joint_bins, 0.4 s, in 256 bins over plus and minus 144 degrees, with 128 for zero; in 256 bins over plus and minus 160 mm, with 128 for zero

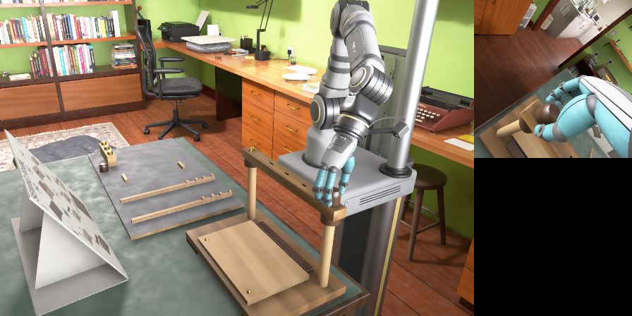R joints -75 7 -19 106 -32 44 63, 355 344 248, -1 0 -100, 97 22 -1, 36, tips 13 15 105, 21 64 105, 6 63 105. Torso joints 593. Base. Camera 827 815 620, -44 -79 -42, -87 49 0

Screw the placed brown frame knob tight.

139 128 131 128 167 124 65 113 128 128 128 127 128 128 128 128 128 128 128 128 128
